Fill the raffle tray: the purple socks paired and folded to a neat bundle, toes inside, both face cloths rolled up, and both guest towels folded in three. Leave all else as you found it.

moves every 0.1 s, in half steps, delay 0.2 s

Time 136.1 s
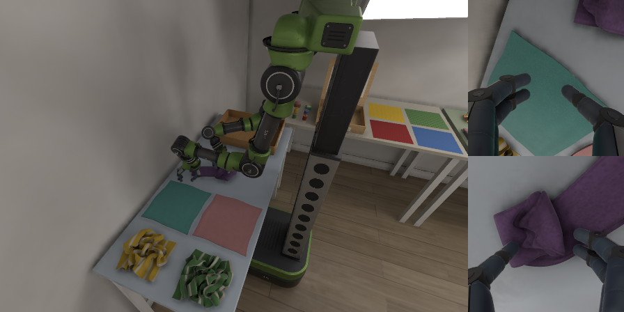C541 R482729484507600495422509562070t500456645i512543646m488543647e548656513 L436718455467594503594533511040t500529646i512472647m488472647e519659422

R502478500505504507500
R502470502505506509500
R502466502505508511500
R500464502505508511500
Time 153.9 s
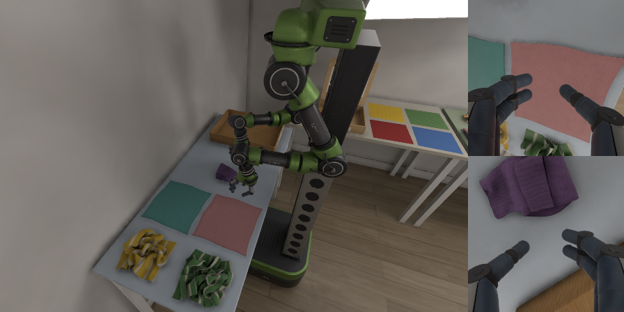C541 R503711490479596519428472564042t500470646i512529647m488529647e583656520 L503704422470595511588532464034t500526646i512474646m488475647e589639404

hold
hold
R482502498498496496500
R459508495495490494500
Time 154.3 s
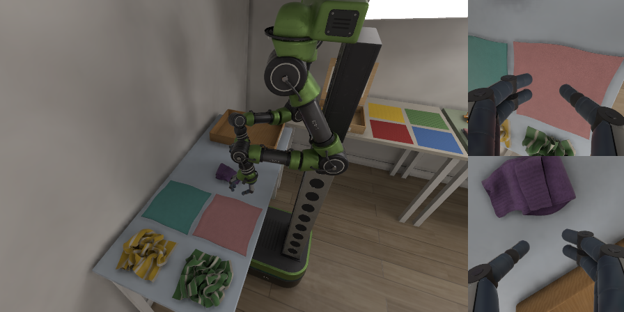C541 R504710490479596519428472564042t500470646i512529647m488529647e583654520 L503703422470595511588532464034t500526646i512474646m488475647e589638404

R432516490491486491500
R416522487489482489500
R412528486489480489500
R418530487487478489500
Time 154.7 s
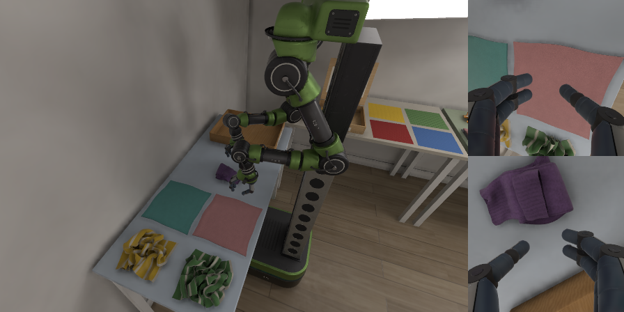C541 R494712489483598513422478559042t500470646i512529647m488529647e573655516 L504703422470595511587532464034t500526646i512474646m488475647e589638404

R432532490487480489500
R445536492489480489500
R455540493488482485500
R463542494490484481500
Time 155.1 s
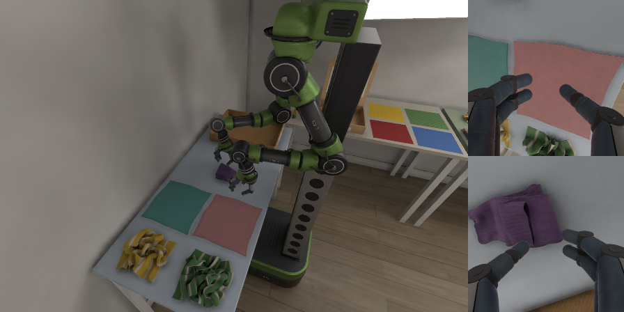C541 R481718487488599504415488551042t500470646i512529647m488529647e556652513 L503703422470595511588532464034t500526646i512474646m488475647e589638404

R473540495489486477500
R482538498491488475500
R490534499491486475500
R494530501493486475500
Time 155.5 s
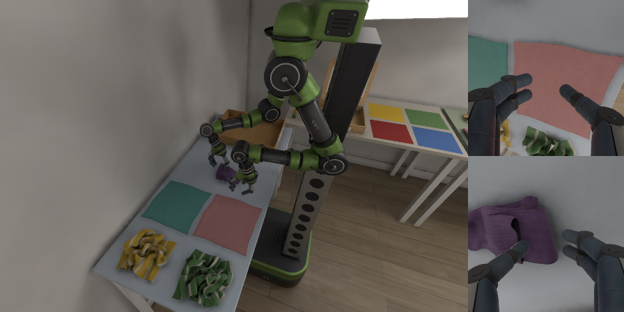C541 R476725485501600497410502543042t500470646i512529647m488529647e541647511 L503703422470595511588532464034t500526646i512474646m488475647e589638404

R498526500494490479500
R500522500496494484500
R504518502497498490500
R504512502497500494500
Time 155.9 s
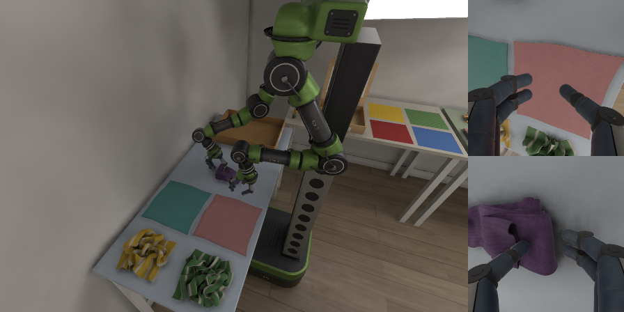C541 R475731485515599494408516537042t500470646i512529647m488529647e527640509 L503703422470595511588532464034t500526646i512474646m488475647e589638404

hold
hold
hold
hold
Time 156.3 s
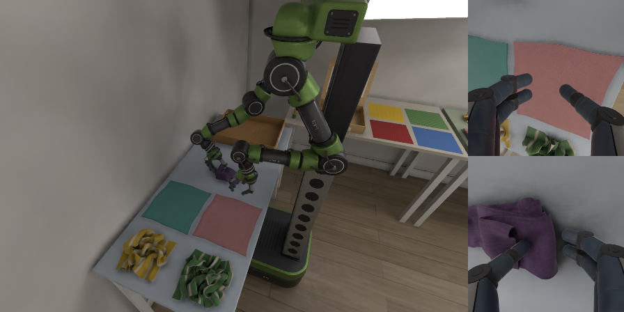C541 R476732485518598493409519537042t500470645i512529647m488529647e524637509 L503703422470595511588532464034t500526646i512474646m488475647e589638404

R504500500t500504500i500495500m500495500
R506502497t500505500m500494500
R508502497t500505500i500494500m500494500
R510502497t500505500i500494500m500494500
R510502499t500505500i500494500m500494500
R510504499t500505500i500494500m500494500
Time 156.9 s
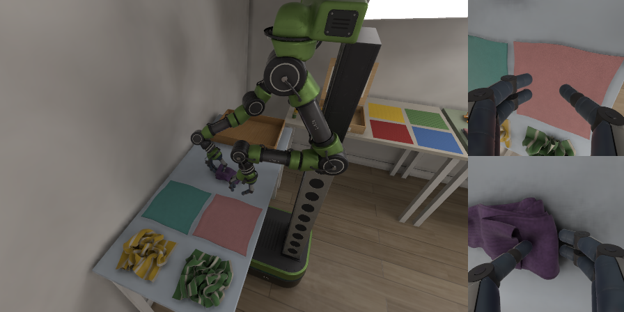C541 R476732485518598493409519537032t500474645i512523647m488523647e524638508 L503703422470595511588532464034t500526646i512474646m488475647e589638404

R510504497t500505500i500494500m500494500
R510504497t500505500i500494500m500494500
R510504497t500505500i500494500m500494500
R510504499t500505500i500494499m500494499
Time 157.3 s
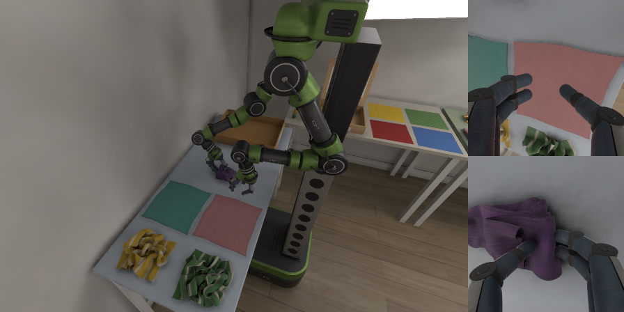C541 R478732485518598493409519537021t500479646i512517647m488516647e526639508 L503703422470595511588532464034t500526646i512474646m488475647e589638404

R510506499t500502500i500493499m500494499
R510506499t500499500i500493499m500494499
R510506499t500499500m500494500
Ri500494500m500494500
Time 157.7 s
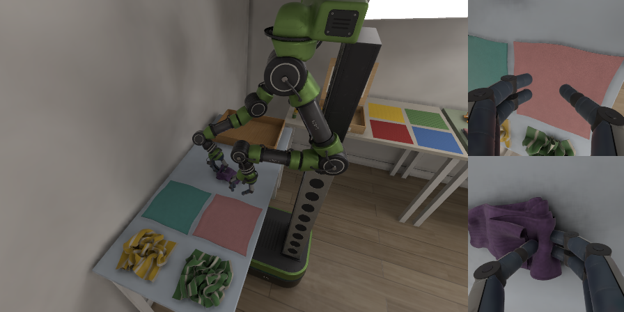C541 R479732484518598493409519536013t500482646i512511647m488511647e527640508 L503703422470595511588532464034t500526646i512474646m488475647e589638404

Ri500494499m500493499
R506506499i500493499m500492499
Ri500493499m500492499
Ri500496499m500495499
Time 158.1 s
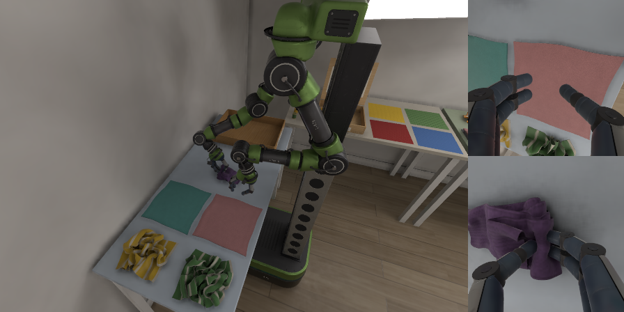C541 R479733484518598493409519536010t500481645i512507647m488507648e528640509 L503703422470595511588532464034t500526646i512474646m488475647e589638404

Rt500505499i500495498m500494497
Rt500510497i500492496m500491495
Rt500512496i500490495m500490494
hold
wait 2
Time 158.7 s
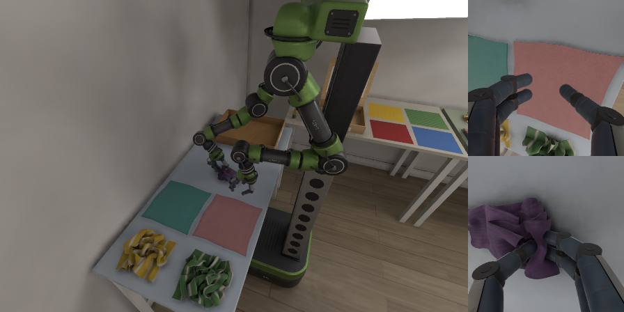C541 R479733484518598493409519536004t500482645i512504647m488503646e528640508 L503703422470595511588532464034t500526646i512474646m488475647e589638404

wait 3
R508494499503504510500
R514482496508508519500
R518472496509508525500
R520466496509508525500
R520464496507506525500
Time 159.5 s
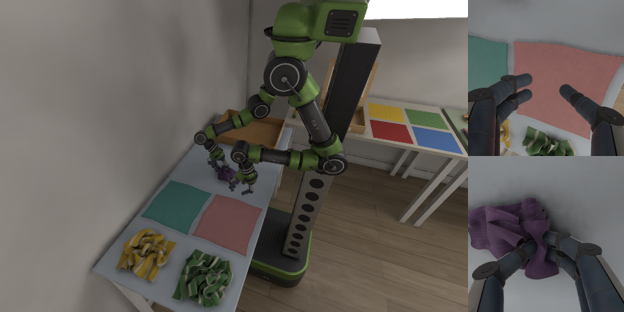C541 R480731484512599495409513539004t500482644i512504647m488503646e538646509 L503703422470595511588532464034t500526646i512474646m488475647e589638404

R519464494507506525500
R521454494509504527500
R527442491509504529500
R531434490511502529500
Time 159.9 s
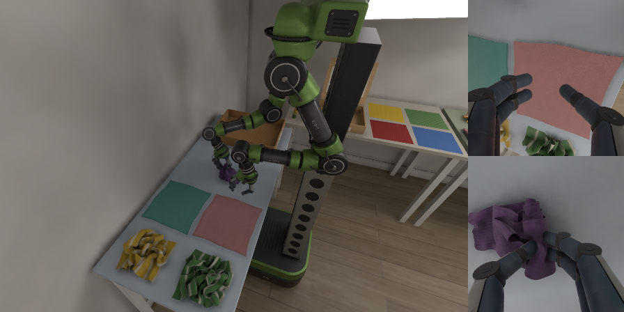C541 R482725483496600499410497543003t500483644i512504646m488503646e552651511 L503703422470595511588532464034t500526646i512474646m488475647e589638404

R533432490511502529500
R528432495511502529500
R520432500511502527500
R515434506509502527500
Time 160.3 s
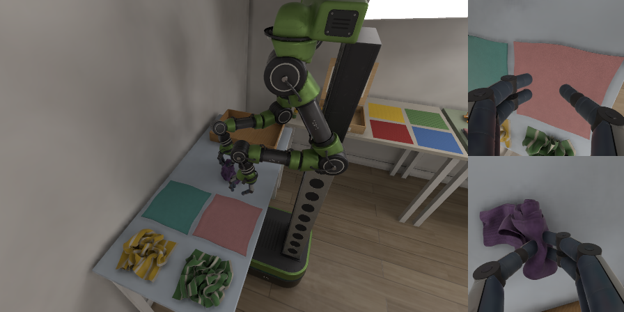C541 R487714481479598506412479543003t500483644i512503646m488503646e566654514 L503703422470595511588532464034t500526646i512474646m488475647e589638404

R510434513509502525500
R508434521509502525500
R509436527509504525500
R509446527506502521500
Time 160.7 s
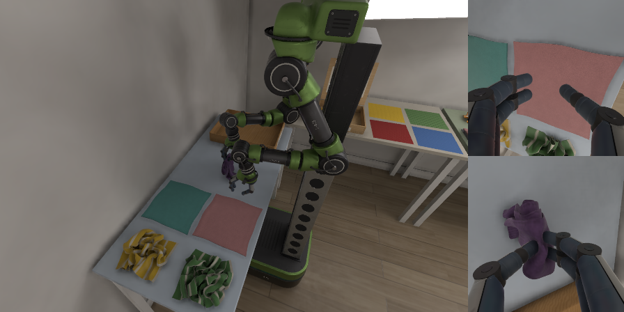C541 R489703483465593512417463543003t500483644i512503646m488503646e574655516 L503703422470595511588532464034t500526646i512474646m488475647e589638404

R507458523506502517500
R504474516
hold
R500496502
